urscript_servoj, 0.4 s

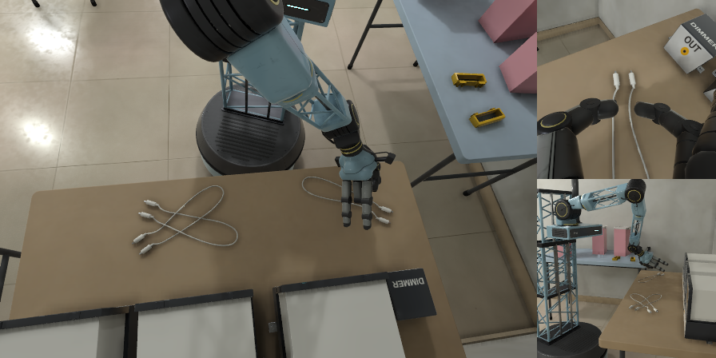R joints -6 72 38 124 3 -44 21, 491 490 72, 34 63 -70, 93 -31 17, 21, tips 0 -24 158, 30 125 157, 0 21 160, -30 125 157. Torso joints 640. Camera 859 190 883, -38 -2 -92, -22 97 7
servoj([-0.1107, 1.2647, 0.6669, 2.1653, 0.0437, -0.7705, 0.3693])
rq_move(219)
set_thumb([0.000, -0.024, 0.158])
set_index([0.030, 0.125, 0.157])
set_middle([0.000, 0.021, 0.160])
set_ring([-0.030, 0.125, 0.157])
set_torso([0.640])

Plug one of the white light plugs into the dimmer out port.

servoj([-0.0938, 1.3328, 0.6899, 2.1276, -0.0299, -0.7770, 0.3894])
set_thumb([0.000, -0.023, 0.158])
